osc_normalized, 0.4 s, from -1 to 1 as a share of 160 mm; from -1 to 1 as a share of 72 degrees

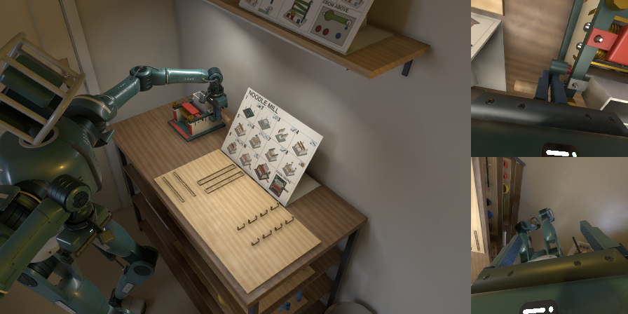R 282 -267 1114, -1 0 -100, -26 -97 0, 110. L 397 647 884, 2 -1 -100, -70 71 -2, 6. Base. Camera 684 -722 1854, -11 75 -65, 99 14 0

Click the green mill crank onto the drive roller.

[0.000, 0.000, 0.000, 0.000, 0.000, 0.000, -1.00, 0.000, 0.000, 0.000, 0.000, 0.000, 0.000, 1.00, -0.001, 0.001, 0.001]
